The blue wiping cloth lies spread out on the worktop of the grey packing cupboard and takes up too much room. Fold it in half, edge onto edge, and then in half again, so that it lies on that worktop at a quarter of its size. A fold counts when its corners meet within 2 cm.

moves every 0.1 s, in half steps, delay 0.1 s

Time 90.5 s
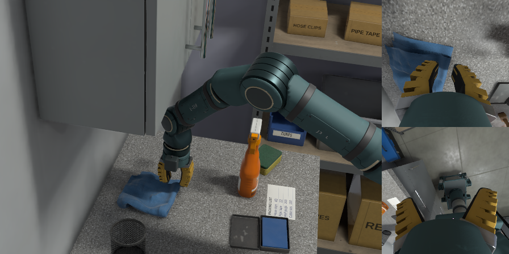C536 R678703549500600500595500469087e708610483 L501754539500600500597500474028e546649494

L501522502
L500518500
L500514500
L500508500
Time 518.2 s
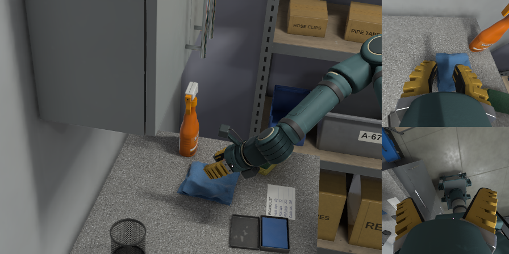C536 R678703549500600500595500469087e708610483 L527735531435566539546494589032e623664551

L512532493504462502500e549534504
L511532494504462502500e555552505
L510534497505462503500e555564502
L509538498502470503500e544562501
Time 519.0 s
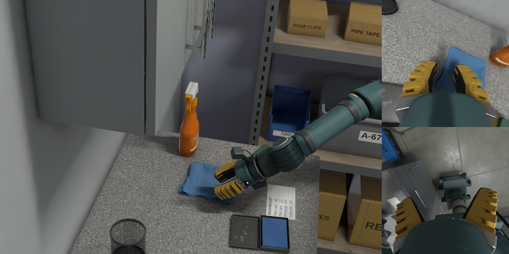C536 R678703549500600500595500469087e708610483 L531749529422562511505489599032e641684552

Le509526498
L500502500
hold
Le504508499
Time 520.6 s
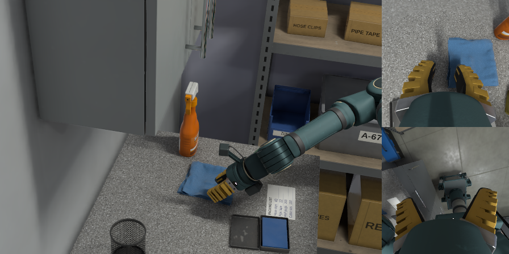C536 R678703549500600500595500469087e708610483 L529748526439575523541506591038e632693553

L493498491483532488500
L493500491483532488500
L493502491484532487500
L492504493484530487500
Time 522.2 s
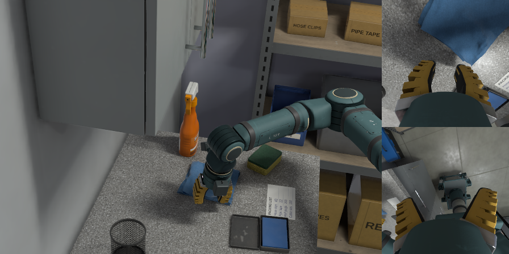C536 R678703549500600500595500469087e708610483 L524753522490599511598508516038e606702551

L498512501483530488500
L497524500488520492500e492526493
L499532498495510497500
L500532500499504498500
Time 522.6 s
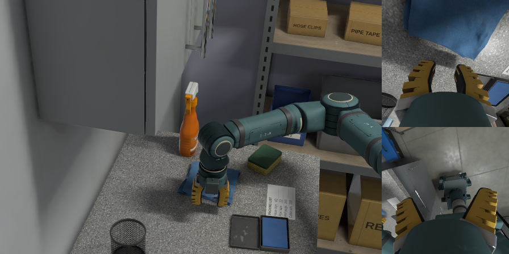C536 R678703549500600500595500469087e708610483 L524756522499600501600501495038e604705550

L500522500
L500514500
hold
L500502500
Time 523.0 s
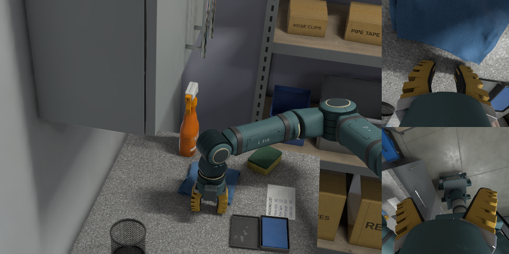C536 R678703549500600500595500469087e708610483 L524761522500600500600500493038e603708549

hold
hold
L501500504
L505500509
L506500513
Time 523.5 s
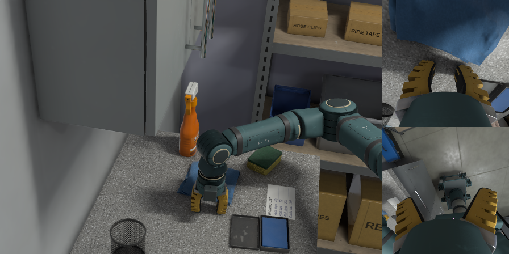C536 R678703549500600500595500469087e708610483 L524762522500600500600500493038e604708549

L504500512
L503500510
L506500511
L506500511
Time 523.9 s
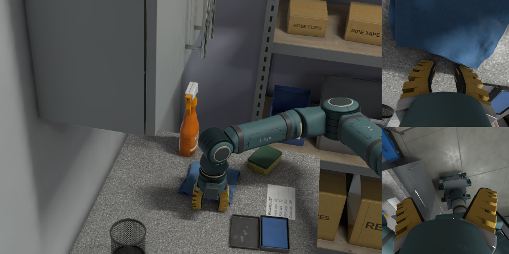C536 R678703549500600500595500469087e708610483 L525762524500600500600500493038e605708550

L505500509
hold
hold
hold
L498492494e496504498
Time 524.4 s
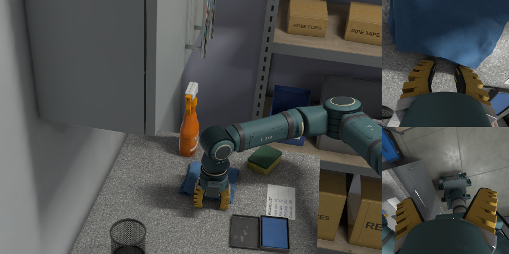C536 R678703549500600500595500469087e708610483 L526762526500600500600500493038e606707550

L496482488503500500500e492498499
L496474488516496500500e486482501
L499474493530490502500
L500474497537488504500
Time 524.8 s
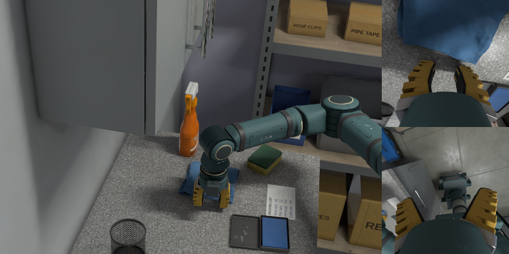C536 R678703549500600500595500469087e708610483 L525758524500600507600501495038e605706550

L500476497538490503500
L502476499537490501500
L506478501537488501500e479466499
L511482504538488503500e483472498
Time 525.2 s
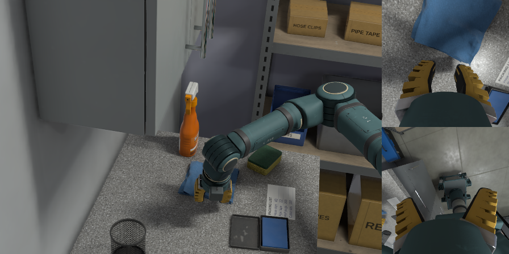C536 R678703549500600500595500469087e708610483 L525753524496594533600503504038e600697550

L516488508538488503500e486468498
L517494512538490503500e479448496
L518498514537490501500e479446496
L520498512537488501500e471448490
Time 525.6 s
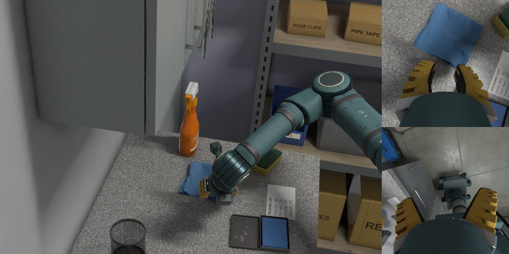C536 R678703549500600500595500469087e708610483 L529751525490582557599503513038e597690550

L520498512535490503500e470450488
L517498512530492502500e473458488
L515500509518494501500e487478493
L511500507510496500500e495484497
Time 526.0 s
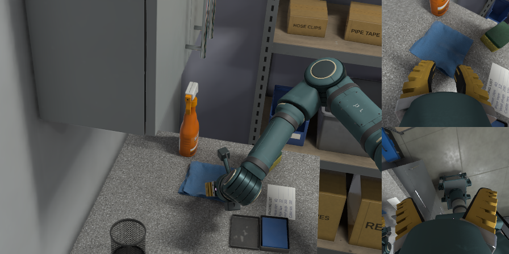C536 R678703549500600500595500469087e708610483 L532751528485567573598500520038e591680548

L507500505e493482495
Le489478493
Le489480493
hold
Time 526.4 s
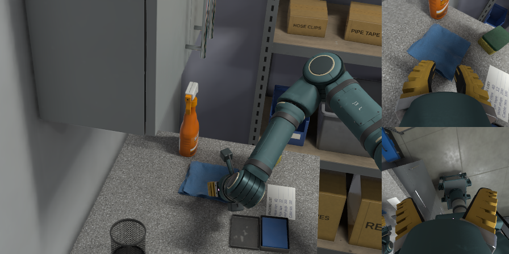C536 R678703549500600500595500469087e708610483 L534750529484565575598500521038e589676547

L501500502
hold
hold
L500502497486504498475
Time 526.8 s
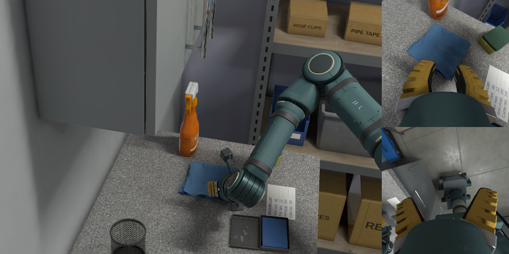C536 R678703549500600500595500469087e708610483 L534751529484565575598500521038e589674546

L502504496471506495500
L503506498463506496500
L502506496463504496500
L502506496462504494500
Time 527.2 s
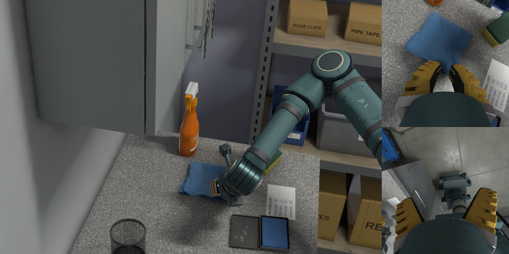C536 R678703549500600500595500469087e708610483 L534751528488578561598501517016e594674548

L500506497462506494500
L502506499462506494500
L502508499462506494500e541522513
L500510500463506496500
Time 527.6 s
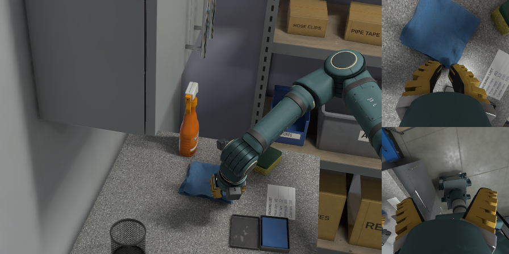C536 R678703549500600500595500469087e708610483 L534753528494592538599501513016e602675551

L498510501462506497500
L498510501462506497500
L500510503463504496500
L500516500471504495500
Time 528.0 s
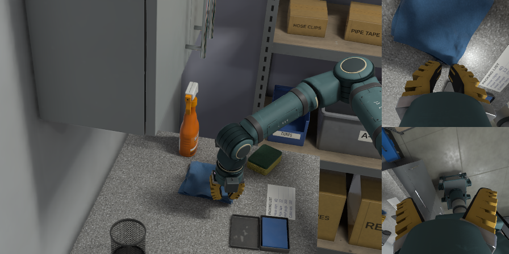C536 R678703549500600500595500469087e708610483 L534755528498599512600501509016e609680552

L500522500479502496500
L502526499e504532502
L502524499e501524502
L500520500500500500500
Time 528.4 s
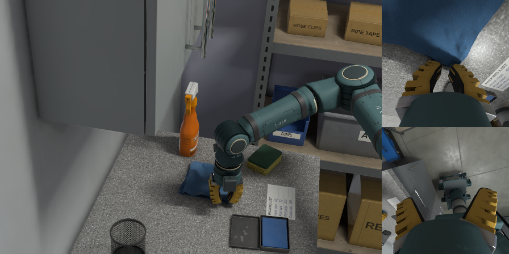C536 R678703549500600500595500469087e708610483 L534759528500600500600500508016e611686553

L500514500
L500508500
L500504500500500500497
hold
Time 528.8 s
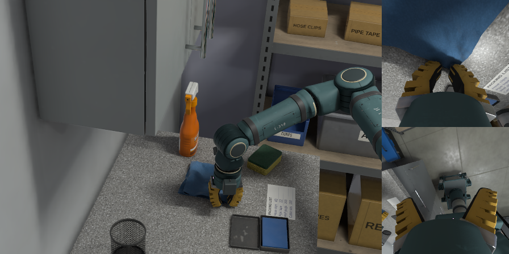C536 R678703549500600500595500469087e708610483 L534761528500600500600500507016e611688553

hold
hold
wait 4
L500504500500500500492
L500504500500500500492
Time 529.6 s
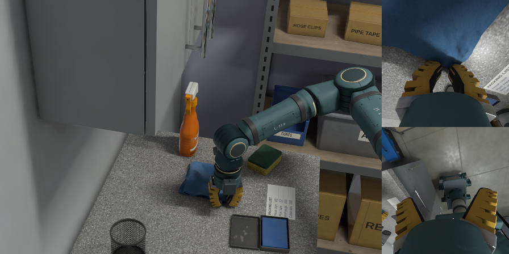C536 R678703549500600500595500469087e708610483 L534761528500600500600500507015e611688553

hold
hold
L500502500500500500497
L500502500500500500504
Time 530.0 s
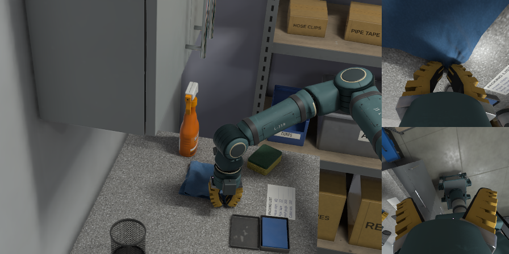C536 R678703549500600500595500469087e708610483 L534761528500600500600500507008e611688553

L500502500500500500490
hold
hold
hold
L500502500500500500506
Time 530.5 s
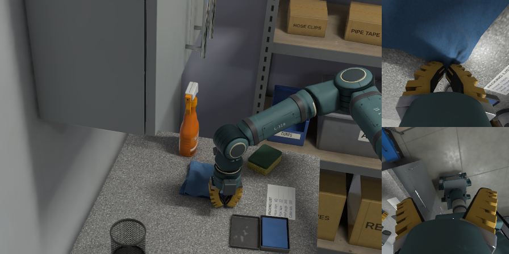C536 R678703549500600500595500469087e708610483 L534761528500600500600500507001e611688553

hold
hold
L501496502
L501492502500500500510
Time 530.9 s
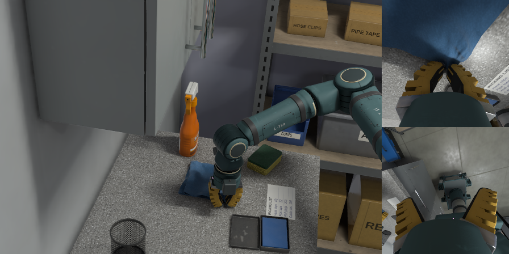C536 R678703549500600500595500469087e708610483 L534761528500600500600500507007e611688553

hold
hold
hold
L500484500506500501497
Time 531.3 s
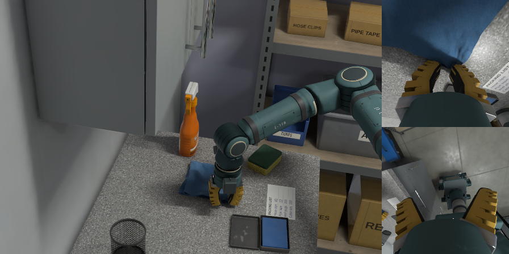C536 R678703549500600500595500469087e708610483 L534760528500600500600500507020e611687553

L498470501514498502500
L497470500525496503500e485466497
L499482498532496505540
L499490498537494504500
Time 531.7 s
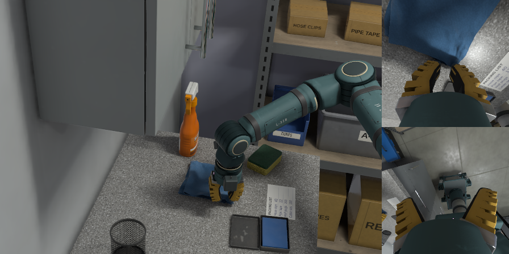C536 R678703549500600500595500469087e708610483 L534756528499600509600500509020e610682553

L500490500538494506500
L500490500538494506500
L500490500538494506500e467482490
L498490501537494504500
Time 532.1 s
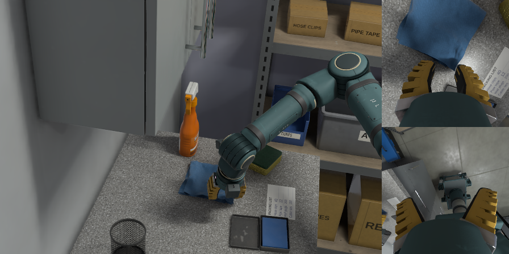C536 R678703549500600500595500469087e708610483 L534754528494594535599501513053e604676551

L500492503537496504500
L498492501538496506500
L498492501538494506500
L500494503537494504500
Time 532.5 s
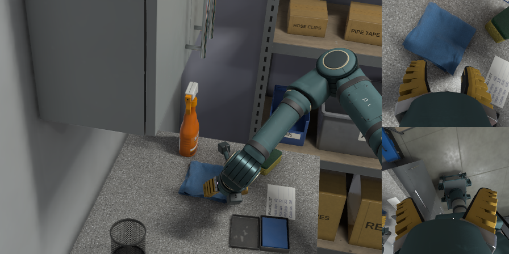C536 R678703549500600500595500469087e708610483 L534752528489581558599501517062e596673549

L500496503535496506500
L498498501524498504500
L498496501
L500496503502500499500
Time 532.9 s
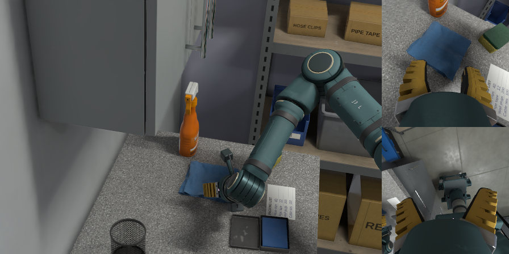C536 R678703549500600500595500469087e708610483 L534751529484565574598500520062e588673546

hold
hold
hold
L487498503486506498460
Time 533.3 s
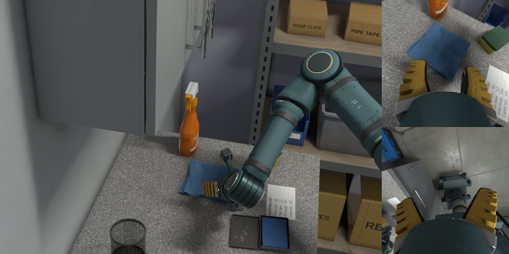C536 R678703549500600500595500469087e708610483 L534751529484564575598500520062e588672545

L476498509473512498460e524506511
L470496511468514498460
L472498512467514500500
L469498509467514500467
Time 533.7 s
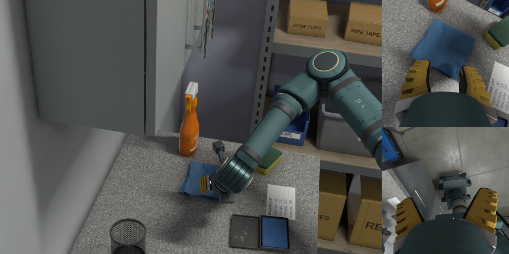C536 R678703549500600500595500469087e708610483 L529750530491577563599501513042e591673547

L470498511466514499500
L470500511466514499500
L472502512469514499500
L472506512468514498500e504530505
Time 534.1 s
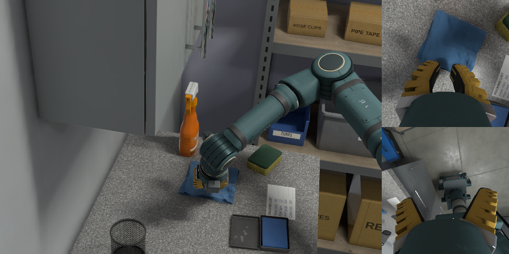C536 R678703549500600500595500469087e708610483 L523750533497590544600503501022e594675548

L472508510466514499500e504534505
L472508510466514499500e500536503
L473508511469514499500
L475510510469514499500
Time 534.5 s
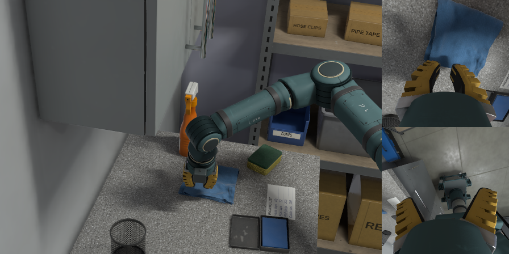C536 R678703549500600500595500469087e708610483 L517751535502598521600500491022e594682549

L473512511469514499500
L473516511474512500500
L475516510482508499500
L484510505
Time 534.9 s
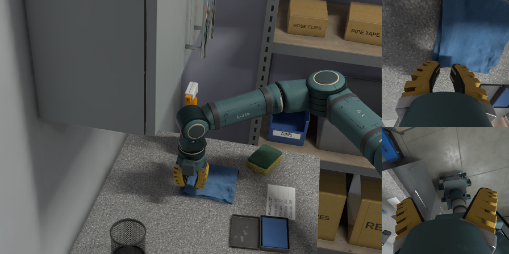C536 R678703549500600500595500469087e708610483 L511754537503600501598497482022e592688549

L493504501
L497502500
hold
hold
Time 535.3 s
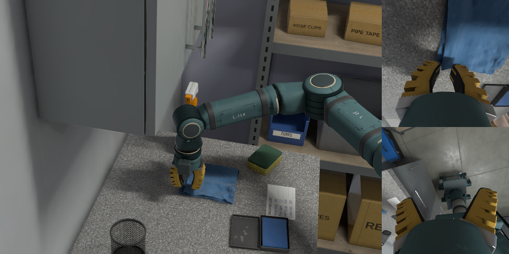C536 R678703549500600500595500469087e708610483 L510755538504600499598496481022e590690548

hold
hold
L501510502e503512500
L503520500e503516500
L502526499e499520498
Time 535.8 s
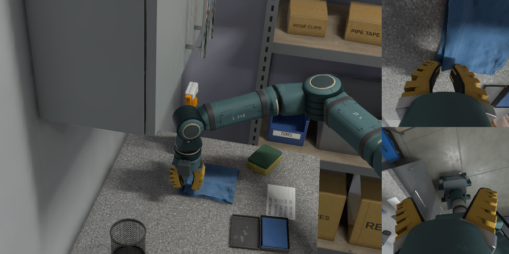C536 R678703549500600500595500469087e708610483 L510756538503600499598496481022e590691548

L500524500
L500520500
L500516500
L500508500500500500497
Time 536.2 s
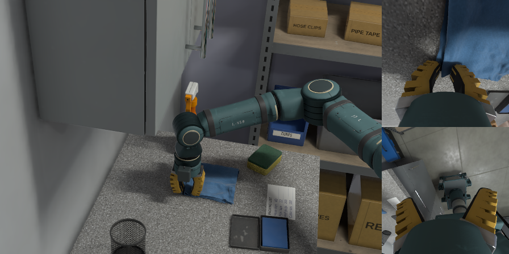C536 R678703549500600500595500469087e708609484 L510761538504600499598496481022e590694547

hold
hold
L500504500500500500490
hold
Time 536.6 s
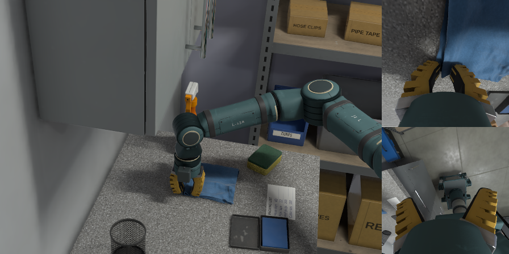C536 R678703549500600500595500469087e708609484 L510761538504600499598496481018e590694547

hold
hold
L498504501500500500496
hold
L500504500
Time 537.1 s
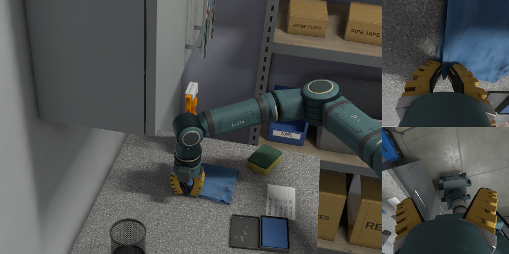C536 R678703549500600500595500469087e708609484 L510761538504600499598496481014e590694547

hold
hold
L498498501500500500493
L497494500
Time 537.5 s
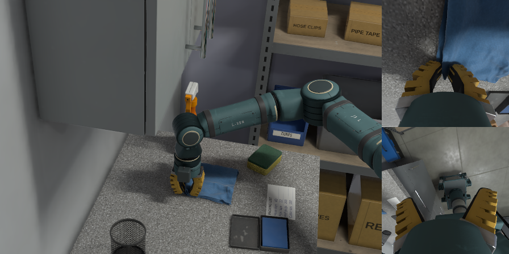C536 R678703549500600500595500469087e708609484 L510761538504600499598496481013e590694547

L497496500501500502497
L500498500
hold
hold
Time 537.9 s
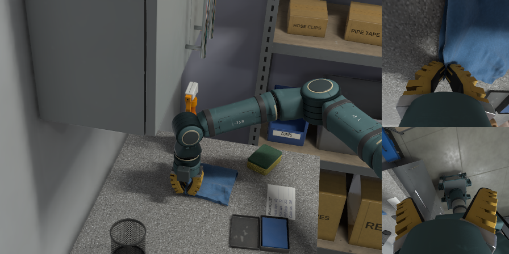C536 R678703549500600500595500469087e708609484 L509761538503600499598497481003e590694547

hold
L500486500
L500472500
L500476500
hold
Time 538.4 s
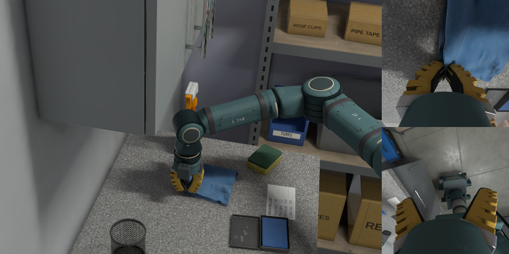C536 R678703549500600500595500469087e708609484 L510758538503600499598497481003e590692548

hold
hold
hold
L498494501
